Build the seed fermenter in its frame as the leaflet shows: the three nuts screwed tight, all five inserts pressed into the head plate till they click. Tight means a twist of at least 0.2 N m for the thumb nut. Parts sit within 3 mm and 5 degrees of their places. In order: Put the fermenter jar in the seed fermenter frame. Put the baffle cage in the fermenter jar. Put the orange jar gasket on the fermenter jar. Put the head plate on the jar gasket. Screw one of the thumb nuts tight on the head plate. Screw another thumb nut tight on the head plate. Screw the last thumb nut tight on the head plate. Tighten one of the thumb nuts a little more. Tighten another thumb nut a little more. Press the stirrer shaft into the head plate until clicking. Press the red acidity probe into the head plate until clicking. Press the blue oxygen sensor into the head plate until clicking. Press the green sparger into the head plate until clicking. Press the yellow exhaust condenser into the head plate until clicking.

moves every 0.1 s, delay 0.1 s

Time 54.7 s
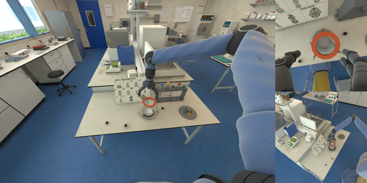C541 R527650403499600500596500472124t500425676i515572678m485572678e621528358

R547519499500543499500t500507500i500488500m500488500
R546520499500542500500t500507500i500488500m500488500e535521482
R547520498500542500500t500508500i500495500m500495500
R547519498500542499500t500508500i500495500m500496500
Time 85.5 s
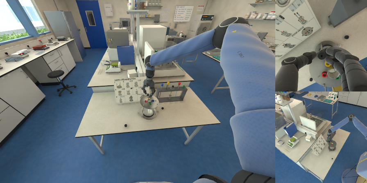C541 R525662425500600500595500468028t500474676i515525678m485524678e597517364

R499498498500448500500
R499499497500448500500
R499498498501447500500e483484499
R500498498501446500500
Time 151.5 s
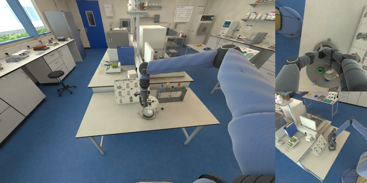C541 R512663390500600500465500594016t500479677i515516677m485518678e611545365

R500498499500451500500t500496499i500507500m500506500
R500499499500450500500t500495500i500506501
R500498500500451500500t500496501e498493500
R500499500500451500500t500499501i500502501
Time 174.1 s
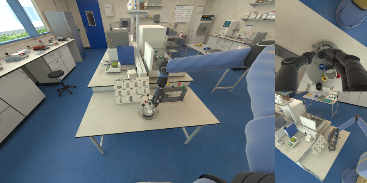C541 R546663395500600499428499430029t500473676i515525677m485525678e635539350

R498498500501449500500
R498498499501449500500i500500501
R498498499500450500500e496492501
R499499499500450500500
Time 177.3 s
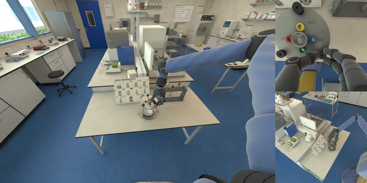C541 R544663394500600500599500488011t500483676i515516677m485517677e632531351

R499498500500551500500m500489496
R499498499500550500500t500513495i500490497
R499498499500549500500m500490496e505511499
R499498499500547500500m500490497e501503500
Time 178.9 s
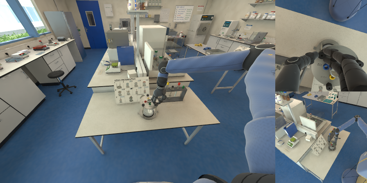C541 R546663394500600500401500487012t500481676i515515677m485516677e636543350

R497498498500548500500t500512496i500493498m500493498
R497498498501548500500e503509499
R497498498501549500500i500494498m500494498
R497498498500549500500t500511496i500495498m500495498e503507499
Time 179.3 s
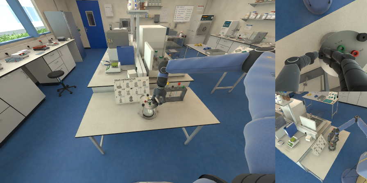C541 R545663394500600500416500555012t500481677i515515678m485516677e637546350

R497499498500548500500t500509496i500496498m500496498
R497498498500549500500t500508497i500497499m500496499
R497498498500549500500t500507497e503508499
R496499499500548500500t500509496i500496498m500495498
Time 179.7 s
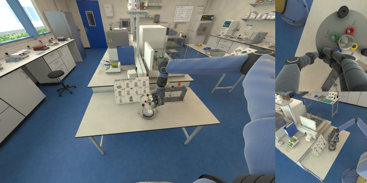C541 R545663394500600499472501596013t500481676i515516678m485517678e638549350

R496498499501539500500t500509497
R497498499501521500500
Rt500511496i500494498m500493497
Ri500493498m500492497
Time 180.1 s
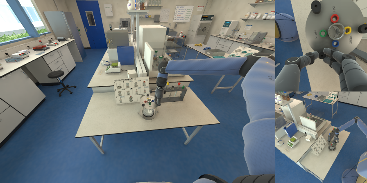C541 R545663394500600500508500600012t500482676i515516677m485517678e638551350

hold
R498498499500498500500t500506498i500496499m500496499e499496500
R498497500500495500500t500501500i500500499m500499500e499490500
R498496500500492500500t500499500i500502500m500502500e499490500
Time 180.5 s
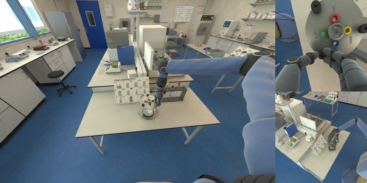C541 R545662394500600500506500600013t500481677i515516678m485517678e637548350

R498497500500488500500t500498500i500503500m500503500
R499497499500479500500t500497499i500504500m500504500
R500498499500466500500t500495499i500507500m500506500
R501498499500456500500t500495499m500506500e500493499
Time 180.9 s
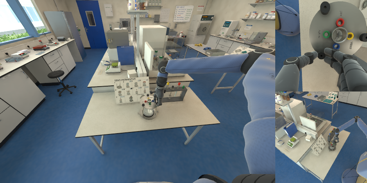C541 R545662394500600500475500597022t500477676i515520677m485522678e637547350

R501499499500451500500t500497500m500504500
R500498499500451500500m500501500
R500498499500452500500e501495499
R499498500500452500500i500501500
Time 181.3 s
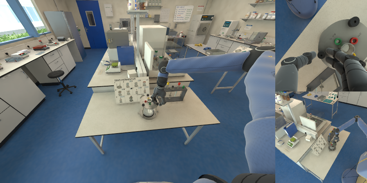C541 R546662394500600500418500558028t500473676i515524678m485525678e637543350

R499498500500451500500e499494500
R499499499500451500500
R500498500500452500500e498493500
R500499499500452500500
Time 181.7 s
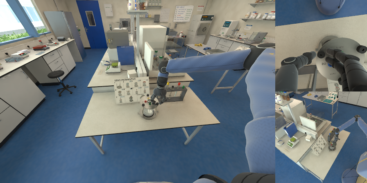C541 R546662394500600500400500491029t500474676i515525678m485525678e636540350

R499498500500451500500
R499499500500450500500e497493501
R498499500500450500500
R498498500500450500500
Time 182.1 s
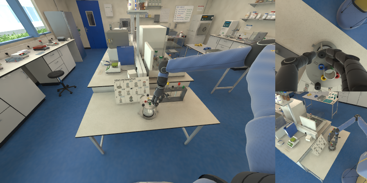C541 R545663395500600499432499427029t500474676i515525678m485525678e635537351

R498498499500450500500e496492501
R498498499501449500500
R499498499501449500500
R498498499500449500500e496491501
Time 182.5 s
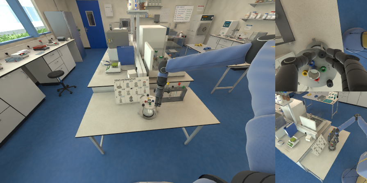C541 R545662395500600500499500400029t500474676i515525678m485525678e633533351

R498498499500450500500
R498498499500450500500
R498499498500449500500e495491501
R499499498500449500500
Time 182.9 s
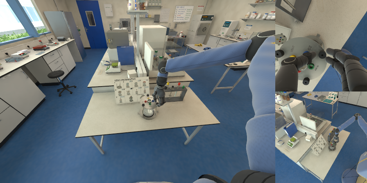C541 R545663395500600499566500425029t500474676i515525678m485525678e631529351

R499498498500449500500
R499498498500449500500e496491500
R499498497500449500500
R498498498500449500500
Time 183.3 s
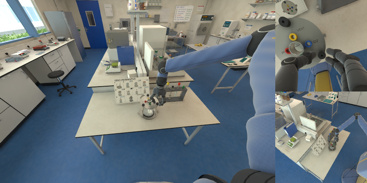C541 R545662395500600499599500490029t500474676i515525678m485525678e629524352

R499498498500450500500e496490500
R500499498500450500500
R500498498500449500500
R500498498500449500500e495490500
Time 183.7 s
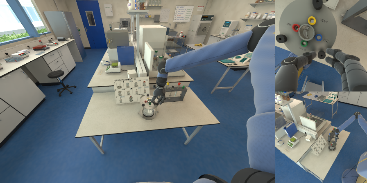C541 R545662394500600500581500559029t500474676i515525678m485525678e626520352

R500498498500454500500
R499498498500472500500
hold
hold
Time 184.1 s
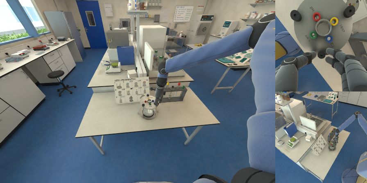C541 R545663394500600500548500588029t500474676i515525678m485525678e625517352

hold
R498500499500503500500t500504500i500496500m500496500
R498501499500506500500e506513501
R498501499500510500500t500504500m500496500e511521500
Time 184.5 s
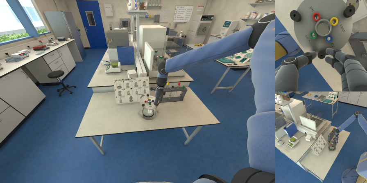C541 R545663394500600500552500586023t500476676i515522678m485522678e625518352

R500500499500516500500t500504500i500496500m500496500
R499499499500529500500t500504500i500496500m500496500
R498498500501543500500t500504500m500496500
R498499500501549500500t500506498i500497499m500496499
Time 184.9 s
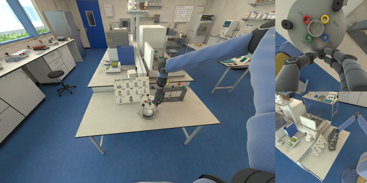C541 R544663394500600500581500558016t500480677i515518678m485519678e629524351

R498499500500551500500t500515493i500491496m500489495e504512501
R498499500500551500500t500521490i500486494m500484493
R499499500500551500500t500518491i500488495
R500498500500550500500t500520491i500487495m500482493e506512499
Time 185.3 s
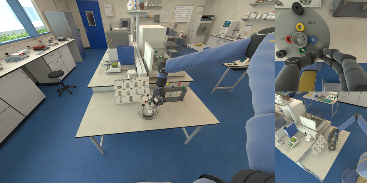C541 R544663395500600500599500489011t500483675i515515676m485518677e631529352

R500498499500551500500t500521491i500486495m500481493
R499498499500551499500
R499498499500551500500e503511500
R499498499501550500500t500519491i500487495m500483493
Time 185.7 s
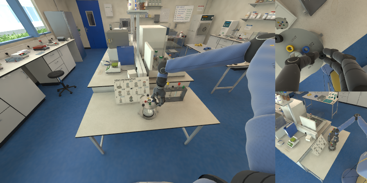C541 R545663395500600499566500425010t500483675i515515676m485518677e632533351

R499498498501549500500t500517492i500488495m500483493e504509499
R499498498500548500500t500516493i500489496m500484494e501504500
R499498498500547500500t500516493i500490496m500485494e500501500
R498498498500549500500t500515494m500486495
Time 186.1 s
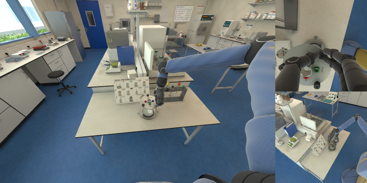C541 R545663395500600500501500400011t500483675i515515676m485517677e633535351

R498498498500550500500i500491497
R498498498500551500500e505512499
R498499498500551500500t500514494i500492497m500487495
R497498498500551500500m500488495e504510499
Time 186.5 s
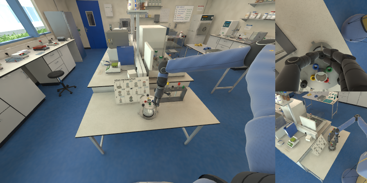C541 R546663395500600499434500425011t500482676i515515676m485517677e635539351

R497498498501551500500
R497499499501550500500t500514494i500493497e501507500
R497498499500549500500
R497498499500549500500
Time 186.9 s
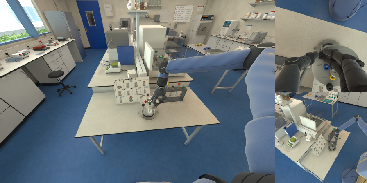C541 R546663394500600500401500488011t500482676i515515676m485517677e636542351

R497499499500548500500t500515494i500492498e504511499
R497498499500548500500
R497498499501549500500e503508499
R497499499501549500500
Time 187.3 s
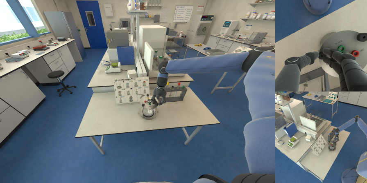C541 R546663394500600500417501555011t500482676i515514677m485517677e637545350

R497498500500549500500e503506499
R497498500500548500500t500514494i500494497m500490496
R497499500501548500500
R497499500501548500500t500513495i500495498e503508499
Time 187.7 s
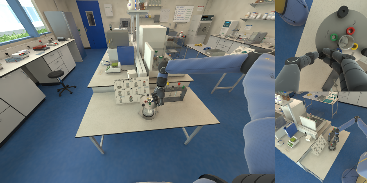C541 R545663394500600500472500596011t500481676i515514676m485517677e638548350

R497498500500538500500
R498498500500520500500t500515494i500494498m500489496
hold
hold
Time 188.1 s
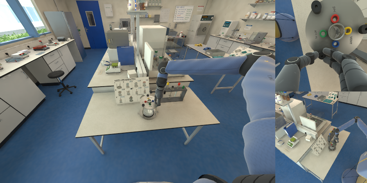C541 R545664394500600499508501600011t500482676i515514676m485517677e638550350

R498497500501496500500t500511496i500495498m500491497e501494499
R499496500501493500500t500504499i500498499m500497499e500491499
R499496500500489500500t500499500i500501500m500501500e499493500
R499496500500484500500t500498500i500502500m500502500e499495500
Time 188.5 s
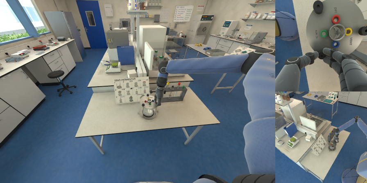C541 R545663394500600500499500600014t500480677i515515677m485518678e637547350

R499496500500471500500t500497500i500503500m500503500e499495500
R500497499500459500500t500497499i500504500m500504500e501496499
R500498499500453500500t500496499i500507501m500506500
R501499499500451500500t500496499i500506501m500504500e501496499
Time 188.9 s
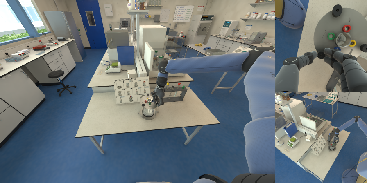C541 R545663394500600500449500586022t500476676i515520677m485522678e637545350

R500499499500451500500t500497500i500505501
R500498499500452500500t500499501e498492500
R499499499500452500500
R499498500500452500500m500501500
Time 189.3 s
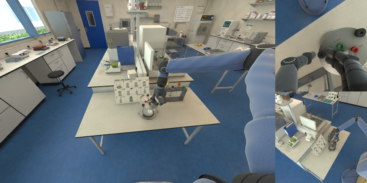C541 R545663394500600500405500532028t500473677i515524678m485524678e636541350

R500498500500451500500e498492500
R500498500500450500500
R499498500500450500500
R498498500500450500500e497493501
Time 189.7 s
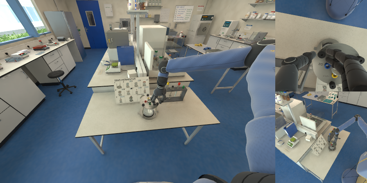C541 R546662395500600499408500462029t500473677i515524678m485525678e635538350

R498498500501450500500
R498499499501449500500
R499499499500449500500e496492501
R499498499500450500500
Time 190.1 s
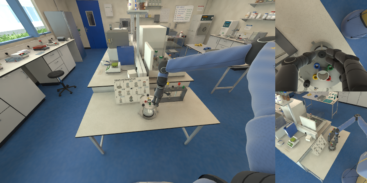C541 R545663395500600500458500409029t500473677i515524678m485525678e634534351

R498498500500450500500
R498499498500449500500e496493501
R498498499500449500500
R498498499500449500500
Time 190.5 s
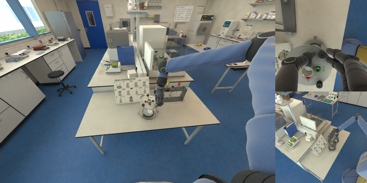C541 R545662395500600500530500404029t500473677i515524678m485525678e632530351

R498499498500450500500e495491501
R499498498500449500500
R499497498500449500500
R499499498500449500500e496490500
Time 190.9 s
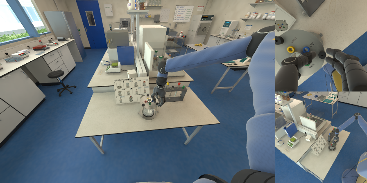C541 R545662395500600499586500450029t500473677i515524678m485525678e629526351

R498499498500450500500
R498498498500450500500
R499498498500450500500e496491500
R500498498500449500500
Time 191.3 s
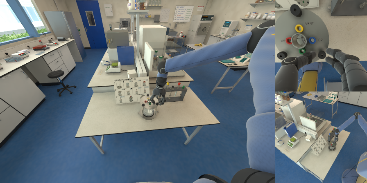C541 R545663394500600499598500520029t500473677i515524678m485525678e627521352

R500498498500449500500
R500499497500449500500e494491500
R499498498500451500500
R499498499500466500500
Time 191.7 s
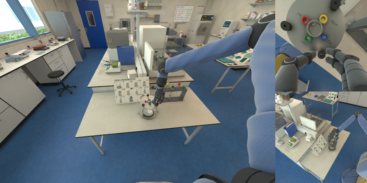C541 R545662394500600500559500581029t500473677i515524678m485525678e624516352

R500498499500485500500
R500499499
hold
hold
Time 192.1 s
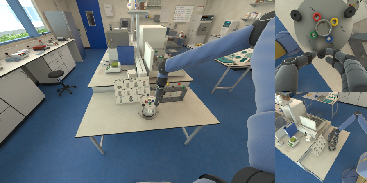C541 R545663394500600500548500588029t500473677i515524678m485525678e624515352

hold
R499499498500504500500t500505500i500496501m500496501
R499499498500507500500e506510500
R499500498500510500500t500506500i500495500m500495500
R499500499500515500500t500505500i500495500m500494500
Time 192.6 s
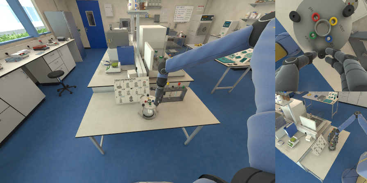C541 R545663394500600500554500584022t500477677i515521679m485522679e625517352

R498499499500529500500t500506498i500494498m500494498
R498498499500543500500t500514494i500489496m500489496
R498499500500549500500t500511495i500492497m500492497e508513500
R498498500501550500500t500511495i500492497m500492497
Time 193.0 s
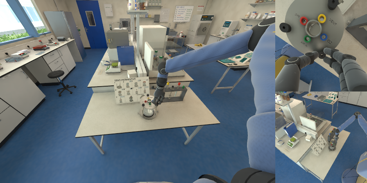C541 R545663394500600499586500550012t500482676i515516677m485517677e627522352

R499498500501551500500t500513495i500491497m500491497
R499498500500551500500t500514494i500490496m500490496e506513500
R499498500500551500500t500515494i500488496m500489496
R499498500500551500500i500489496
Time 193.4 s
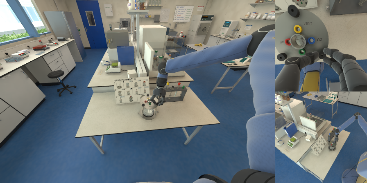C541 R545663394500600500599500488012t500482676i515516677m485517677e629525351

R499498500500551500500t500514494e504511500
R500498499500551500500
R500498499500550500500t500513495m500490496
R500498499500550500500e505511499
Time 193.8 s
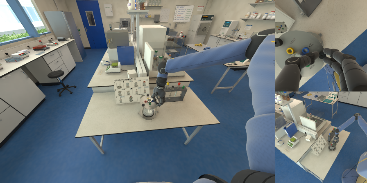C541 R545663395500600500558500419011t500482676i515516677m485517677e632531351

R499498498500551499500
R499498498500551499500t500512495i500491497m500491497
R499498498500551500500e505512499
R499498498501550500500m500492497
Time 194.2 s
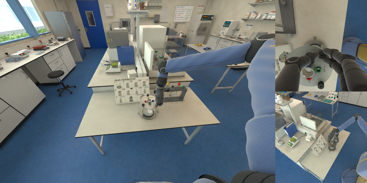C541 R545663395500600499488499401012t500482676i515516677m485516677e634535351

R499498498501551500500
R499498497500551500500e504510499
R498498498500550500500t500511496i500492497
R498498498500550500500m500493498
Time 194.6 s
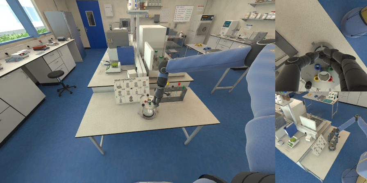C541 R546663395500600500425500434012t500482676i515516677m485516677e635538350

R498498497500550500500e504510499
R498498497500549500500
R497498498500549500500e502509500
R497498498500548500500t500511496i500494498m500494498
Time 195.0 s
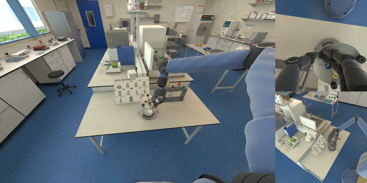C541 R546663394500600500400500500012t500481676i515515677m485516677e636542350

R497498498500548500500t500510496m500495498e503507499
R497498498500548500500
R497498498500549500500t500509496i500495498m500496498
R497498498500549500500e504510499
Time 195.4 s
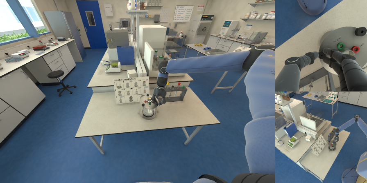C541 R545663394500600500424501565012t500481676i515515677m485516677e637545350

R497498498501549500500
R497498498501548500500t500511496i500493498m500494498e502505499
R496498499500547500500t500513495i500492497m500492497
R497498499500534500500i500491497
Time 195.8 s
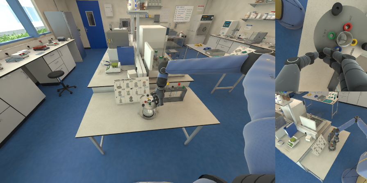C541 R545663394500600500484500599012t500481676i515516678m485517677e637548350

R497498499500516500500m500491497
hold
Ri500492497m500492498
Rt500510496i500493497m500493498
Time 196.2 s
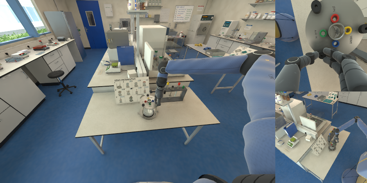C541 R545663394500600500507500600012t500482676i515516677m485517677e637549350

R498497499500497500500t500505498i500497499m500497499e502498499
R498497500500494500500t500499500i500501500m500500499e499491500
R498496500500490500500t500498500i500501500m500502500e498484500
R499496500500487500500t500497500i500503500m500503500e500485499
